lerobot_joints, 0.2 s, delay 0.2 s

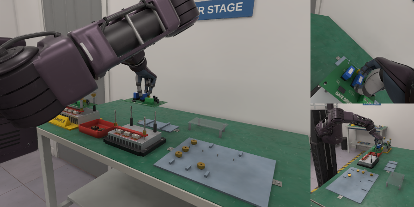R joints 120 20 -116 100 77 -63 83, 548 -3 172, 1 0 -100, 100 2 1, 24, tips 13 21 104, 20 58 105, 5 58 105, -8 35 47, -18 35 43. Torso joints 565. Base. Camera -59 -476 324, 80 55 -24, 57 -82 2
{"j1.pos": 120.0, "j2.pos": 20.2, "j3.pos": -115.5, "j4.pos": 99.9, "j5.pos": 77.1, "j6.pos": -63.1, "j7.pos": 83.3, "grip.pos": 30, "thumb_x.pos": 12.7, "thumb_y.pos": 21.4, "thumb_z.pos": 104.2, "index_x.pos": 19.5, "index_y.pos": 58.2, "index_z.pos": 105.1, "middle_x.pos": 5.1, "middle_y.pos": 58.3, "middle_z.pos": 105.0, "ring_x.pos": -8.2, "ring_y.pos": 35.3, "ring_z.pos": 47.4, "little_x.pos": -18.3, "little_y.pos": 34.6, "little_z.pos": 43.1, "t1.pos": 565.0, "forward.pos": 0.0, "left.pos": 0.0, "turn_left.pos": 0.0}

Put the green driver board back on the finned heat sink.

{"j1.pos": 123.5, "j2.pos": 23.8, "j3.pos": -116.8, "j4.pos": 115.6, "j5.pos": 73.6, "j6.pos": -65.6, "j7.pos": 95.0, "grip.pos": 11, "thumb_x.pos": 13.7, "thumb_y.pos": 35.5, "thumb_z.pos": 100.3, "index_x.pos": 18.6, "index_y.pos": 50.1, "index_z.pos": 103.3, "middle_x.pos": 4.9, "middle_y.pos": 51.1, "middle_z.pos": 102.7, "ring_x.pos": -8.2, "ring_y.pos": 35.4, "ring_z.pos": 47.2, "little_x.pos": -18.0, "little_y.pos": 34.6, "little_z.pos": 43.1, "t1.pos": 565.2, "forward.pos": 0.0, "left.pos": 0.0, "turn_left.pos": 0.0}
